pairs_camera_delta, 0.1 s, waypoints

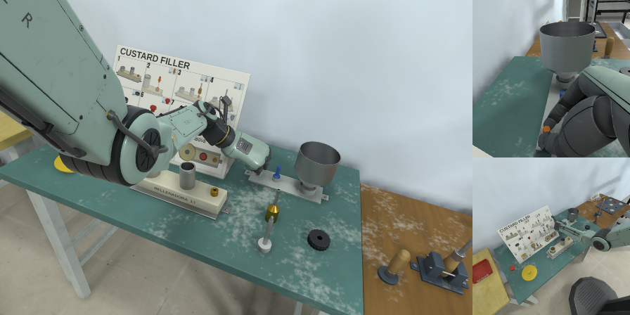R 69 12 848, 20 36 91, 87 36 -33, 0, tips 20 42 148, 22 68 150, 8 52 81, -13 49 72. Camera 545, 11 -81 -58

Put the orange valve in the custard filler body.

position x=-18 y=-6 z=-29 rotation rx=+0.3 ry=-0.4 rz=+0.3 thumb thumb_x=+1 thumb_y=+8 thumb_z=-3 index index_x=+2 index_y=-9 index_z=-3 middle middle_x=+0 middle_y=+0 middle_z=-4 ring ring_x=+0 ring_y=+1 ring_z=-3
